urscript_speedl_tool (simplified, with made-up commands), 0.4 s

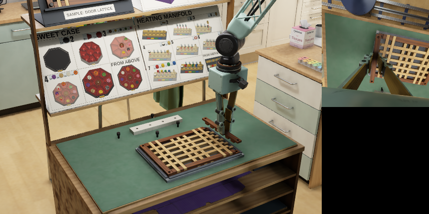R 237 858 1527, 0 100 1, -84 1 -54, 19. Base. Camera 950, 0 45 89, 100 0 0

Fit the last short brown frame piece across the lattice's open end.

speedl(in_tool([0.015, 0.011, 0.031, 0.00, 0.01, 0.09]), a=5)
rq_move(255)
set_base([0.000, 0.000, 0.000])
